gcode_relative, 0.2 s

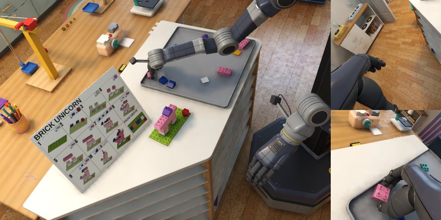R 539 -532 23, 15 -8 -99, -44 -90 0, 26, tips 15 27 124, 24 68 125, 6 69 125, -10 41 61, -21 40 55. L 516 231 235, 0 0 -100, -100 0 0, 96, tips 15 12 123, 21 -106 124, 4 -106 125, -13 -107 122, -28 -104 102. Base. Camera 909 553 1139, -22 -59 -78, -86 49 -14

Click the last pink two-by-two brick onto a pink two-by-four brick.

T1 G91 G1 X0.0 Y0.0 Z0.0 A0.0 B0.0 C0.0 S11.4
T1 M100 (ring) 0.1 0.0 -1.6
T1 M100 (little) -0.7 -0.9 -0.5
